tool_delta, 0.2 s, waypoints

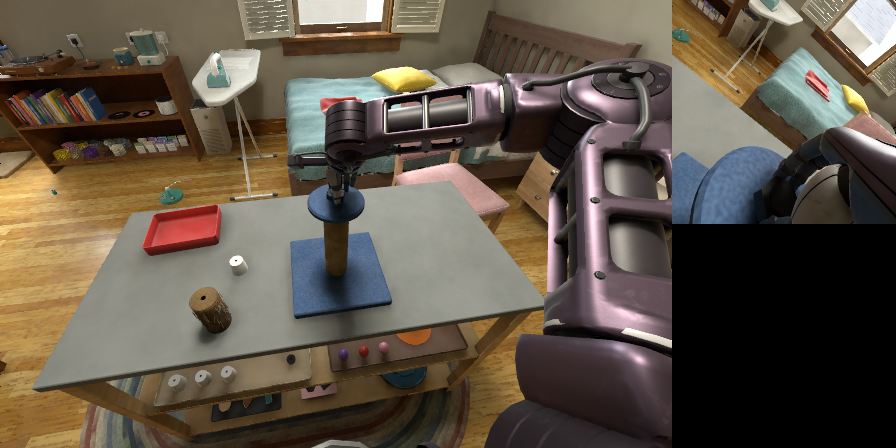R -3 339 439, -1 100 0, -7 0 100, 28, tips 11 19 104, 19 59 106, 3 60 106, -11 53 102, -23 54 92. Base. Camera 1394, 0 70 72, 100 1 0

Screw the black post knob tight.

R501501499500500501496t500500500i500501500m500501500r500501500l500501500 B500500500
